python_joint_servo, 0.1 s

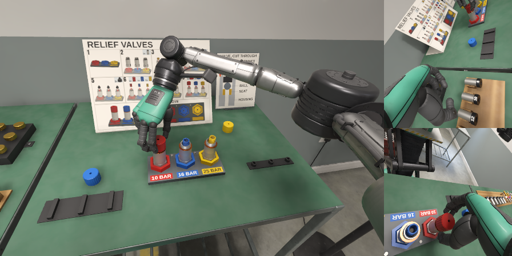R joints 97 34 -86 75 125 -92 -88, 501 -100 101, 0 0 -100, -65 76 0, 41, tips 15 18 124, 24 75 126, 7 75 126, -10 41 66, -22 39 60. L joints 116 75 -101 86 122 -71 -51, 522 361 152, 0 0 -100, -51 86 0, 13, tips 17 -27 107, 17 -67 108, 6 -43 74, -10 -41 66, -22 -40 59. Torso joints 221. Base. Head -22 31. Camera 151 -34 432, 71 -32 -63, -37 -93 6
right.servo_j([1.689, 0.593, -1.493, 1.304, 2.176, -1.610, -1.539])
right.gripper.move(0.041)
right.move_thumb(0.015, 0.018, 0.124)
right.move_index(0.024, 0.075, 0.126)
right.move_middle(0.007, 0.075, 0.126)
right.move_ring(-0.010, 0.041, 0.066)
right.move_little(-0.022, 0.039, 0.060)
left.servo_j([2.019, 1.302, -1.763, 1.507, 2.137, -1.244, -0.896])
left.gripper.move(0.013)
left.move_thumb(0.017, -0.027, 0.107)
left.move_index(0.017, -0.067, 0.108)
left.move_middle(0.006, -0.043, 0.074)
left.move_ring(-0.010, -0.041, 0.066)
left.move_little(-0.022, -0.040, 0.059)
torso.move(0.221)
base.move(0.000, 0.000, 0.000)
head.move(-0.380, 0.539)

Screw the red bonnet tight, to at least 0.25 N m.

right.servo_j([1.692, 0.445, -1.491, 1.143, 2.129, -1.847, -1.854])
right.move_thumb(0.015, 0.019, 0.124)
right.move_index(0.024, 0.074, 0.126)
right.move_middle(0.007, 0.074, 0.126)
right.move_little(-0.021, 0.039, 0.059)
left.move_middle(0.006, -0.044, 0.073)
left.move_ring(-0.010, -0.041, 0.065)
head.move(-0.378, 0.539)
